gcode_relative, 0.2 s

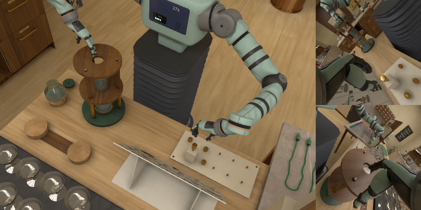R 387 -200 362, -2 2 -100, 22 97 2, 81, tips 9 -11 103, 18 90 104, 4 93 105. L 404 361 216, 0 0 -100, -5 100 0, 33, tips 12 -17 104, 18 -62 105, 4 -62 106. Base. Camera 1005 438 1115, -56 -26 -79, -51 85 8

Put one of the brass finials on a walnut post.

T1 G91 G1 X5.9 Y-29.7 Z18.3 A-0.2 B-0.5 C0.5 S80.6
T1 M100 (thumb) 0.1 -1.0 0.0
T2 G91 G1 X-29.4 Y10.4 Z-25.1 A0.0 B0.0 C0.0 S34.2
